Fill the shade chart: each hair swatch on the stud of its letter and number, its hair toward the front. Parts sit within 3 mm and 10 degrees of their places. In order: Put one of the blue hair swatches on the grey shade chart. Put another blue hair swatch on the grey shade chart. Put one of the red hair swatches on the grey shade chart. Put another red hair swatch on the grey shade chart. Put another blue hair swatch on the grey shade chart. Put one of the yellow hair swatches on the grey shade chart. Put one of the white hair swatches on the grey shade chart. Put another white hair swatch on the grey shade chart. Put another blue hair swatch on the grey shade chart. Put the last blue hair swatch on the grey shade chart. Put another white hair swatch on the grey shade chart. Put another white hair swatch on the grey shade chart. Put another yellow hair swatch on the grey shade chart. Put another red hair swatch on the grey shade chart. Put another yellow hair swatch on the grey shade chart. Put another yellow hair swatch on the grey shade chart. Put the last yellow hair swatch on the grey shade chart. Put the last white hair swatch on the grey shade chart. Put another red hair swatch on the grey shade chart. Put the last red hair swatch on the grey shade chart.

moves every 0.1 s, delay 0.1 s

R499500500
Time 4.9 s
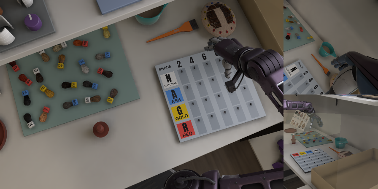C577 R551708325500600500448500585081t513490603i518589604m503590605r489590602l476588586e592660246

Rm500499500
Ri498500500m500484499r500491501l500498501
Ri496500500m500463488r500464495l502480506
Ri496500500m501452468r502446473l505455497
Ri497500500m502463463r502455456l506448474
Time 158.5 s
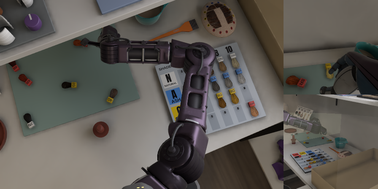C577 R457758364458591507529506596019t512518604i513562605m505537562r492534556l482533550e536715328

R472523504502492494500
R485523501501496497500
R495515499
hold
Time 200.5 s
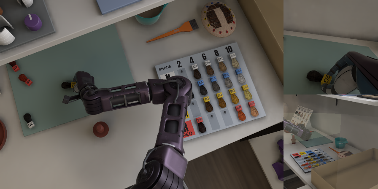C577 R435772326450587501502500600008t512524604i513552605m506537559r492533553l482533548e524735308

R528477496500491500500m500500497r500500498l500500498
R539483494500486500500
R544489493500482500500m500500498r499500498l500500498
R541494493500480500500m500500498r499500498
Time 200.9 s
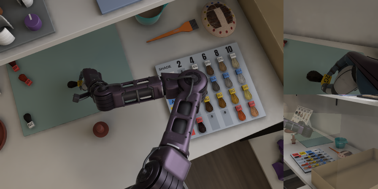C577 R445763325451587496490499600008t512524604i513552605m506537556r492533551l483533546e537721310

R538497494499479500500
R537499494499478500500
R536499495499479500500t502511497m500501498r500501499l500501499
R537500495499479500500
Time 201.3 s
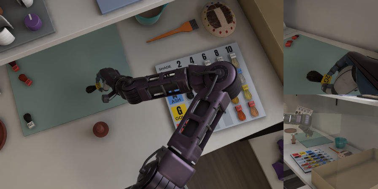C577 R461761322453587482463499593008t512524604i513552605m506537554r492533549l482533545e550692305

R537500495499479500500
R537500495500479500500
R536500494500479500500
R536500494499479500500
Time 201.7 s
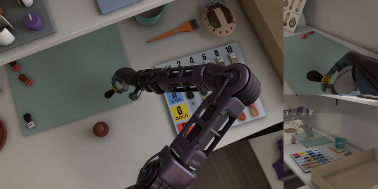C577 R476761320460586469438499578008t513524604i513552605m506538552r492534548l482534544e555680298

R535500494499479499500
R535500494500479499500
R535500494500479500500
R535500495499479500500
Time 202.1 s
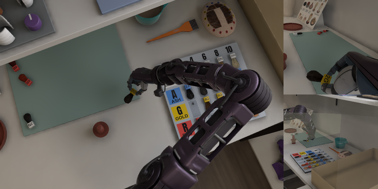C577 R491761317471587459418500557008t513524604i513552605m506538552r492534548l482534544e559677294

R534500495499479500500
R534500494500478499500
R534500494500479499500
R534500494499479499500
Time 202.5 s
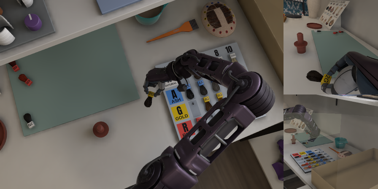C577 R506761315484586452405499531008t513524604i513552605m506538552r492534548l482534544e560676293

R534500494499479500500
R534501494499479500500
R535501493500479500500
R535501493500479499500
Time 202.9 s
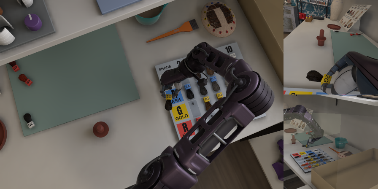C577 R521761312499586449400500502008t513524604i513552605m506538552r492534548l482534544e560677293

R536504493500480499500
R537509493499483499500
R531515494499488500500r500501499l500501499
R518520497500493500500
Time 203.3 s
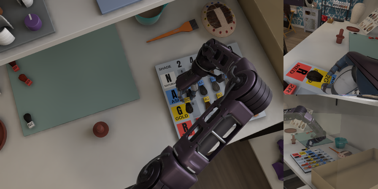C577 R537763310512586451403500475008t513524604i513552605m506538552r492534548l482534544e559679295

R507518499
R501510499
hold
hold
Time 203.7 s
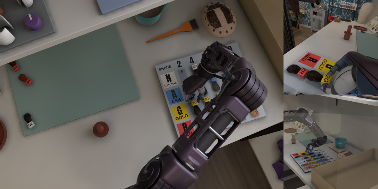C577 R543769309515586451405499469008t513524604i513552605m506538552r492535547l482535543e558683297

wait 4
R498500500
hold
hold
hold
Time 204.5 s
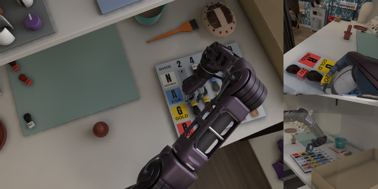C577 R542769309515586451405500469008t513524604i513552605m506538552r492535547l482535543e558683297

R499500500500501499500
R499502501
R499503501501501499500
R499503501
R499502500
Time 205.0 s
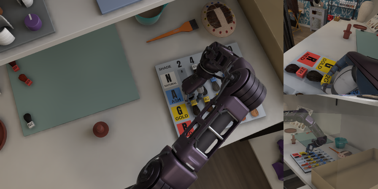C577 R542770309516586451404501470008t513524604i513552605m506538552r492535547l482535543e558684297

R499503499
R499504499
R499505500
hold
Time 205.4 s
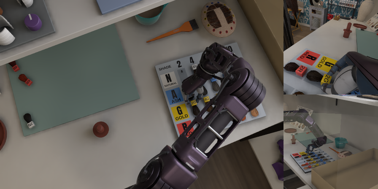C577 R542772309516586452404501471008t513524604i513552605m506538552r492535547l482535543e558684298

R499501499
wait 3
Rt501506499i501495499r500501500
R499499500t499500500i500499500r500500499
Rt500498500i500502500r500499500
Rt500496500i500504500r500499500
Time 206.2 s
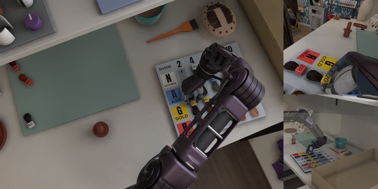C577 R542772310516586452404501471010t513523605i514553606m506538552r492535547l482535543e558685298

R499499499t500493500i500508500m500499502r500500501l500500501
R499497499t500494500m500498506r500501504l501498502
R499488499t499497500i499505500m500499507r500499504l500498504
R497479500m500499506r500499503l500499503
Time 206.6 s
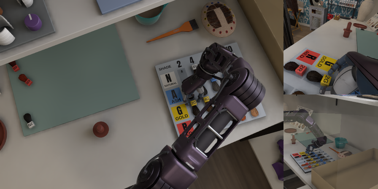C577 R542772310516586452404501471019t513517604i513560606m506537556r492535549l482534544e558685298

R490476502m499500505r500499505l500500502
R478478505501500500500t500501500l500500501
R463483509502499501500l500500501
R452490512503498501500l500500501
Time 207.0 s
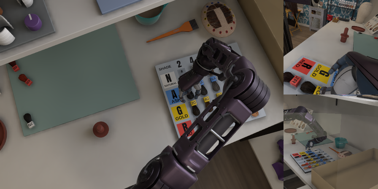C577 R537763311516587453404502470019t512517604i513561606m505536562r492534554l482533547e558679296

R444495512505498502500r500500501l500500501
R441498510506498503500l501500501e495516510
R440499508506497503500l501500501
R439499506506497503500l501500502
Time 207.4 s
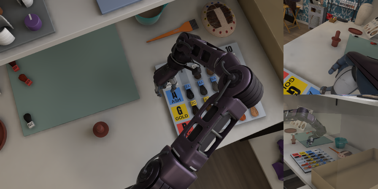C577 R514761316515590459406501467019t512518604i513562606m505536562r492534555l482533548e556682298

R439500504506497503500
R439499502507497503500
R439499500507497503500
R440499497506498503500
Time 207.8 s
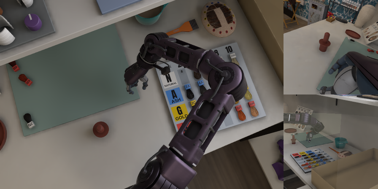C577 R490761318514594468407501463019t512518604i513562606m505536562r492534556l483533550e552692304

R439500494506498503500
R439500492507497504500
R440499490507497504500
R441499488506497503500
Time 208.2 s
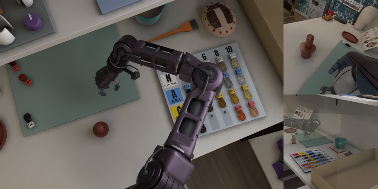C577 R466761316511597477409501459019t512518604i513562606m505536562r492534556l483533550e542709310

R442499485506497503500
R442500483506497504500e455521507
R442500481507497504500e455511507
R443499478506497504500e453508505
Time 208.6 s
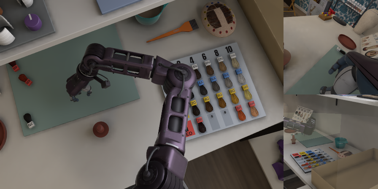C577 R442761311508598485411500455019t512518604i513562606m505536562r492534556l483533550e524722314

R445499476506497504500
R446500474506497504500
R447501473506497503500
R448501471506497503500
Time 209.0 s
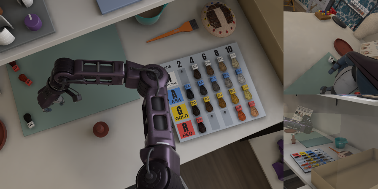C577 R419761302504600493413500451019t512518604i513562606m505536562r492534556l483533550e504726314

R452505471505498503500
R458510473504499503500
R470515479502499502500
R482517487
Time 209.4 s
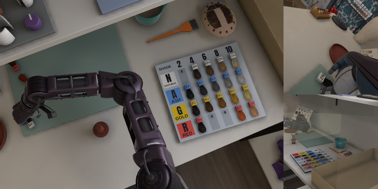C577 R400764291501600499414501449019t512518604i513562606m505536562r492534556l483533550e485729310

R493513494
R498506497
hold
hold
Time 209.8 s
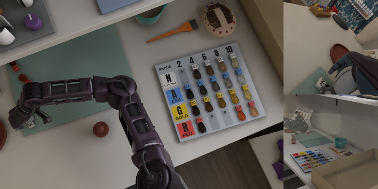C577 R397768289501600499414500448019t512518604i513562606m505536562r492534556l483533550e481731307

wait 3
R501500499
hold
hold
R501499499
hold
hold
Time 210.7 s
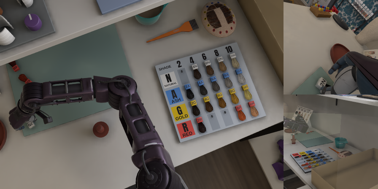C577 R397768289501600499414500448019t512518604i513562606m505536562r492534556l483533550e481731307

R500505499501500501500
R500511500
R500513500
R500512500t500505500i500494500
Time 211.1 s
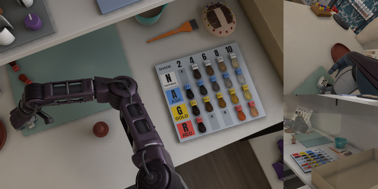C577 R397770289500600500414500449019t512518604i513562606m505536562r492534556l483533550e482732307

R500509499
R500506499t500505500i500494500
Rt500504500i500493500
Rt500504500i500494500
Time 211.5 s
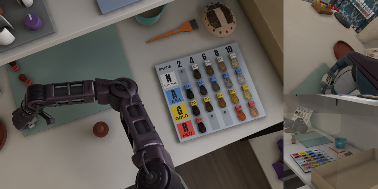C577 R397774289500600500414500448012t513522604i513556606m505536562r492534556l483533550e482734306

Rt500504500i501493500
Rt500502499i500495498
R501500499t500507498i501491497m500500499r500500499l500500499
Rt501512496i502488495m500500497r500500497l500500498
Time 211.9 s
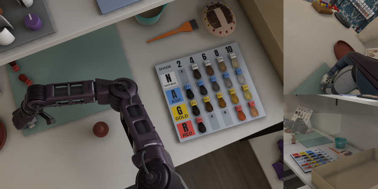C577 R397774289500600500414500448008t513523605i513553606m505536562r492534556l483533550e482734306

Rt502514496
R500493498i502488496l500500498
R500483498m500500497r500500498l500500498
R504470498501499501500r500500498
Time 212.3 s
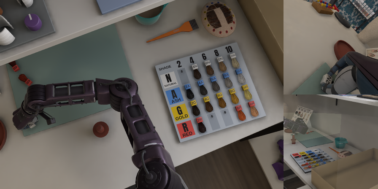C577 R397774289500600500414500449007t513524604i513552605m505536559r492534553l482533548e482734306

R509460498501497503500r500500498l501500498
R519456497502494505500m500500497r500500498
R530457495503490507500
R539462494504486509500r500500498l500500498
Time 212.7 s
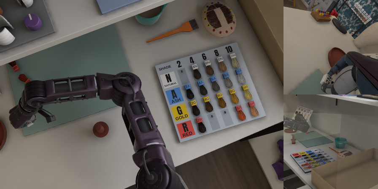C577 R401759289496600502416497445007t513524604i513552605m505537557r492533551l483533546e485728310

R543470495505484510500m500500498
R542479496505484510500
R539486496506483510500m500501498r499501499l500501499
R537489497506483509500
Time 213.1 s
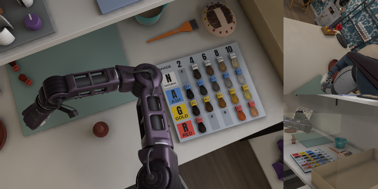C577 R416747288481598507430491429007t513524604i513552605m505537554r492533549l483533544e501724315

R536492498507483508500
R535494500508483508500
R533495500509483508500r500501499l500501499
R532496501509483507500
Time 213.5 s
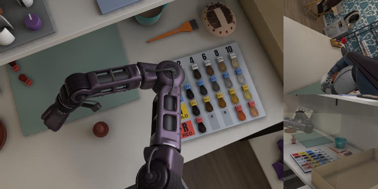C577 R431743287467594510449492414008t513524604i513552605m505538553r491534548l482534543e517720315

R530498501509483506500
R529499502510483505500
R529499503511483504500
R529499503511483504500
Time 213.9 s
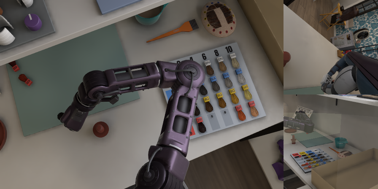C577 R443742288455588514471500404008t513524604i513552605m505538553r492535547l482535542e530714314

R528499504511483503500
R527499504511484502500
R527500505511484502500
R527501505511484501500
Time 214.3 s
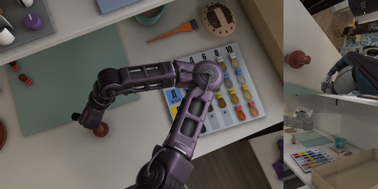C577 R454741290448584516494515401008t513524604i513552605m505538553r492535547l482535542e541706311

R527500506512484500500
R527500507512483499500
R527500508512483498500
R527500508512484497500
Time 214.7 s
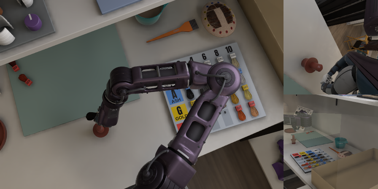C577 R466741293443580517516531406008t513524604i513552605m505538553r492535547l482535542e549696306

R527500509512484497500
R527500510512484496500
R527500510511484495500
R526500511511484494500e507477487
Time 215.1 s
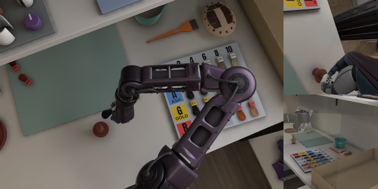C577 R477741297442580517537544419008t513524604i513552605m505538553r492535547l482535542e555687300

R525499512510484493500e504471487
R525499513510484492500e499467487
R524499513509484492500e499466486
R524499514509484491500e494465487
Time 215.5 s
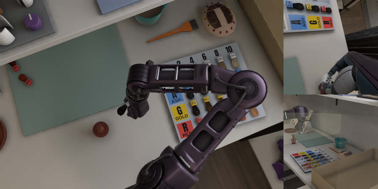C577 R488741301446582515558550436008t513524604i513552605m505538553r492535547l482535542e558676295

R524499514508484490500e490466488
R523500514507484489500e487467490
R522500515506484489500e484469491
R522501516506484489500e485475493
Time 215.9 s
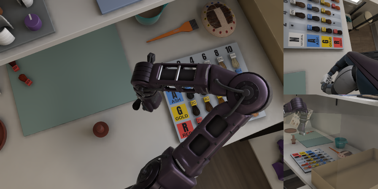C577 R498741307453588513577547458008t513524604i513552605m505538553r492535547l482535542e554662290

R523501517505484489500e489484496
R524502518504484488500e489488499
R524503519503485488500e485487501
R525505521503484487500t500513496r500501499e485490503
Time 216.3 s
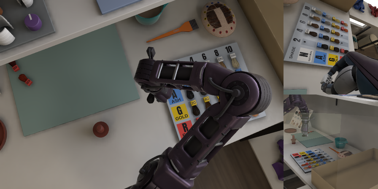C577 R508742314465593510591537480008t513524604i513552605m505538553r492535547l482535542e549654288

R525506523502484487500
R525509524501485487500
R526512526500485487500
R528518528499485487500
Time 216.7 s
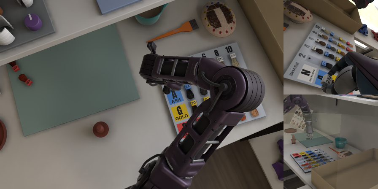C577 R519745323480598505598520501008t512524604i513552605m505538553r492536547l482535542e544652290

R528525530499486487500
R525534527499488489500
R519541522499491491500
R512541514499494494500
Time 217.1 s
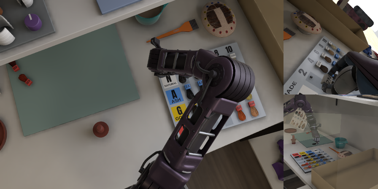C577 R531754335496600501598504521008t512525604i513552605m505538553r492536547l482535542e542660298

R505535506
R501523501t502512497
R499511499
hold
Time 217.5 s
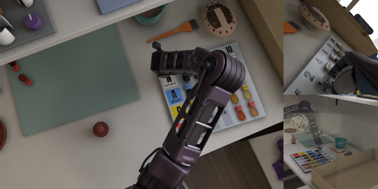C577 R535768339502600499597499526008t512524604i513552605m505538553r492536547l482535542e542672305

hold
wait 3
R498500500
hold
hold
